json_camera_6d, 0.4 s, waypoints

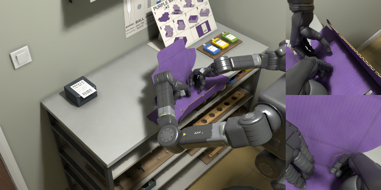R 268 -41 1863, -17 79 59, -50 -58 64, 51, tips 15 13 125, 21 79 126, 4 80 125, -12 81 122, -28 83 109. L 185 26 1810, 2 70 71, -75 48 -45, 95, tips 15 8 124, 21 -107 124, 3 -97 124, -12 -102 122, -28 -101 104. Base. Camera 2177, -3 -73 -68
{"right": {"position": [0.268, -0.041, 1.863], "rotation": [-0.849, 0.187, -0.494, -0.500, -0.583, 0.640], "gripper": 0.051, "thumb": [0.015, 0.013, 0.125], "index": [0.021, 0.079, 0.126], "middle": [0.004, 0.080, 0.125], "ring": [-0.012, 0.081, 0.122], "little": [-0.028, 0.083, 0.109]}, "left": {"position": [0.185, 0.026, 1.810], "rotation": [0.656, 0.529, -0.538, -0.754, 0.475, -0.453], "gripper": 0.095, "thumb": [0.015, 0.008, 0.124], "index": [0.021, -0.107, 0.124], "middle": [0.003, -0.097, 0.124], "ring": [-0.012, -0.102, 0.122], "little": [-0.028, -0.101, 0.104]}, "base": [0.000, 0.000, 0.000]}

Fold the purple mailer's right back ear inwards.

{"right": {"position": [0.276, -0.042, 1.863], "rotation": [-0.818, 0.224, -0.530, -0.554, -0.560, 0.616], "gripper": 0.052, "thumb": [0.015, 0.013, 0.125], "index": [0.021, 0.081, 0.126], "middle": [0.004, 0.080, 0.125], "ring": [-0.012, 0.081, 0.122], "little": [-0.028, 0.083, 0.109]}, "left": {"position": [0.185, 0.039, 1.816], "rotation": [0.653, 0.518, -0.552, -0.757, 0.456, -0.468], "gripper": 0.095, "thumb": [0.015, 0.007, 0.125], "index": [0.021, -0.107, 0.124], "middle": [0.004, -0.101, 0.125], "ring": [-0.012, -0.102, 0.121], "little": [-0.028, -0.102, 0.103]}, "base": [0.000, 0.000, 0.000]}
